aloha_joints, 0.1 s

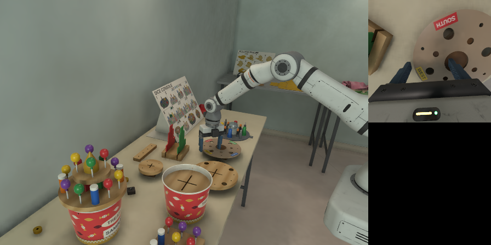R joints 2 59 73 0 48 27, 724 -22 38, 0 0 -100, -48 -88 0, 88. Torso joints 501. Base. Camera 114 943 642, 58 -72 -39, -77 -64 4
[0.033, 1.038, 1.270, 0.002, 0.830, 0.468, 0.80, 0.501, 0.000, 0.000, 0.000]

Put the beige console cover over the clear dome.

[0.033, 1.037, 1.269, 0.002, 0.832, 0.468, 0.44, 0.501, 0.000, 0.000, 0.000]
